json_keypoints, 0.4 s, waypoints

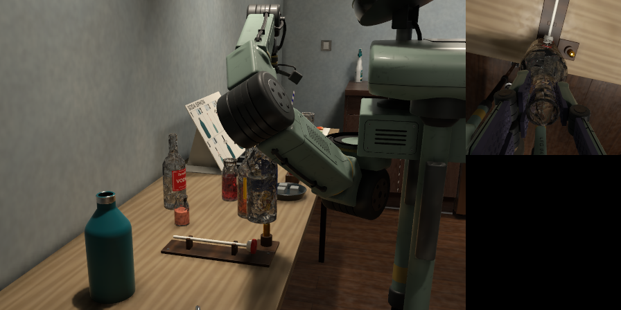R 438 -71 323, 0 0 -100, 20 -98 0, 26. Base. Camera 220 979 558, 26 -93 -26, -96 -26 0
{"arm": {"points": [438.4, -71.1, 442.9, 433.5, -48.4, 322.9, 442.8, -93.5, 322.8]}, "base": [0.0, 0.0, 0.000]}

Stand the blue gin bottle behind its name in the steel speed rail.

{"arm": {"points": [437.5, -71.2, 445.0, 435.5, -61.4, 325.0, 439.8, -81.1, 325.0]}, "base": [-3.4, -48.7, 0.000]}
